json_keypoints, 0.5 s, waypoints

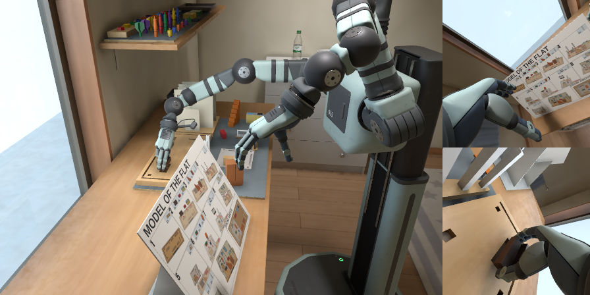R 667 -183 815, 20 -3 -98, 24 97 2, 64, tips 13 2 105, 20 78 106, 5 78 105, -9 36 47. L 434 357 1105, 0 0 -100, -100 0 0, 81, tips 13 10 103, 18 -89 104, 3 -89 105, -11 -90 102. Base. Camera 588 978 1458, -10 -88 -46, -99 11 -1
{"right": {"points": [643.5, -178.6, 932.7, 657.5, -223.2, 814.5, 677.3, -141.8, 815.8], "thumb": [12.9, 1.7, 104.6], "index": [19.7, 78.3, 105.7], "middle": [5.4, 77.9, 105.3], "ring": [-8.6, 35.7, 47.1]}, "left": {"points": [434.4, 357.2, 1224.6, 383.9, 357.2, 1104.8, 484.5, 357.2, 1104.5], "thumb": [12.6, 10.3, 103.3], "index": [17.7, -89.0, 104.3], "middle": [3.3, -89.5, 105.3], "ring": [-10.5, -90.1, 102.1]}, "base": [0.0, 0.0, 0.000]}

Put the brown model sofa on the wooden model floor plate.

{"right": {"points": [645.8, -177.1, 931.5, 662.3, -214.2, 813.4, 678.4, -147.4, 814.7], "thumb": [13.9, 12.7, 104.6], "index": [19.0, 73.7, 105.6], "middle": [5.4, 72.0, 105.2], "ring": [-8.6, 36.7, 47.1]}, "left": {"points": [433.7, 356.9, 1225.0, 383.2, 357.0, 1105.1, 483.8, 357.0, 1104.9]}, "base": [0.0, -0.2, 0.000]}
